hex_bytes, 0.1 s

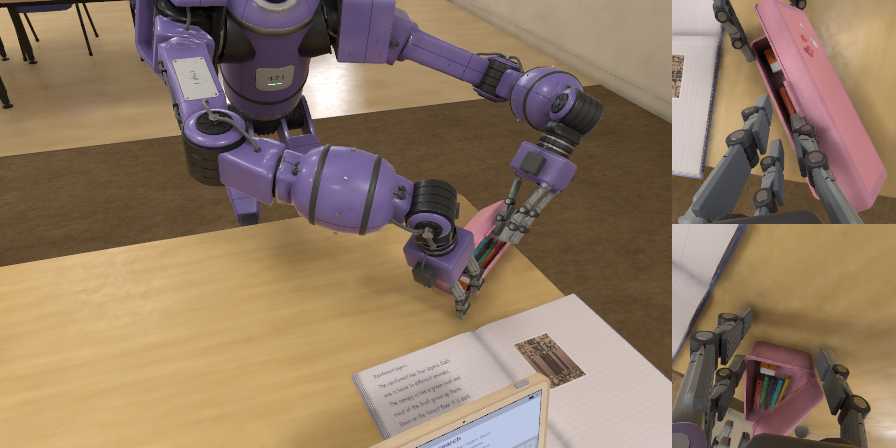R 211 643 623, 28 93 25, -78 6 62, 74. L 336 584 724, -42 84 -35, -63 1 78, 16. Camera 672, 1 62 78, 100 -1 0

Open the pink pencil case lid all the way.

80080080080080080070383F8A27DD800800800E00
